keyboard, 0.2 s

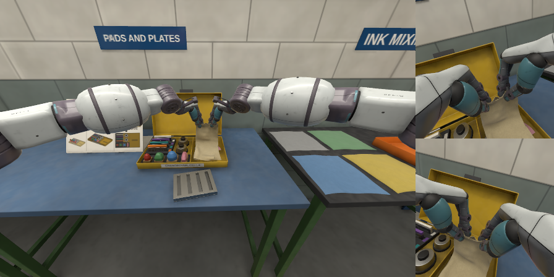R 24 286 691, -37 91 22, -8 -26 96, 0, tips 21 49 153, 32 63 155, 6 63 153. L -43 288 688, 37 90 22, -7 26 -96, 0, tips 19 -50 154, 31 -64 155, 5 -64 155. Base. Camera 1299, 0 48 88, 100 0 0

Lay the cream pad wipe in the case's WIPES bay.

R> d1 f4 s4 i1 L> f4 s4 i1
